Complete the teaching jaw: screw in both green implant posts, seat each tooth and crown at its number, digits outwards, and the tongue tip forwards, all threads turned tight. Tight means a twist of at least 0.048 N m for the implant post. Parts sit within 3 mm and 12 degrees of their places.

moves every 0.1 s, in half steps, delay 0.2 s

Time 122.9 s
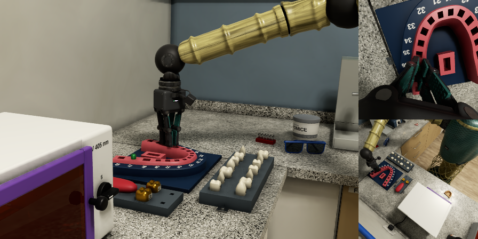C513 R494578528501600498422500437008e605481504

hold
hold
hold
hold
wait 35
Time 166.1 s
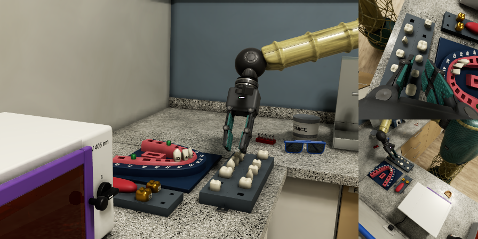C513 R538571495481586452407500538029e664487511

R497508497501500499500
R497518497
R497526497
R499530499
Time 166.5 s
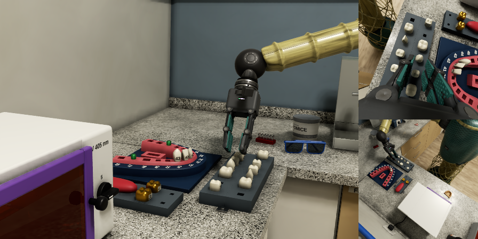C513 R538573495481586453407501537029e664487512

R499528499
R499522499
hold
hold
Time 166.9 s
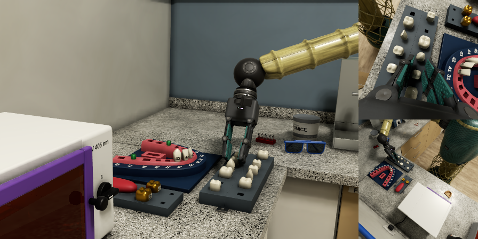C513 R538579495482586453407501537029e662489512

R500500500
hold
R500500500500500500471
hold
hold
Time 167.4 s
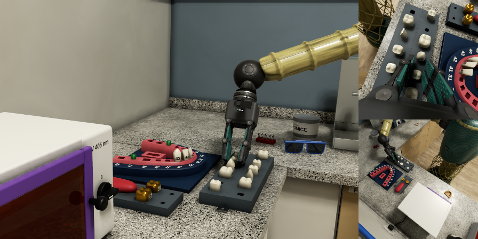C513 R538580495481586453407501537028e662489512

hold
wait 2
R499494499
R499484499
R500468497
